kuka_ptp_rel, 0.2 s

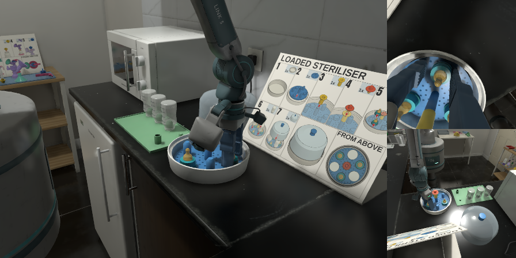R joints 19 60 95 0 25 -129, 564 -187 36, -1 0 -100, -94 -33 1, 52. Torso joints 414. Camera -10 -641 458, 64 65 -41, 71 -70 -1

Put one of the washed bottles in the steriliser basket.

PTP_REL {A1 0.01, A2 -0.50, A3 0.42, A4 0.00, A5 0.07, A6 -0.01}
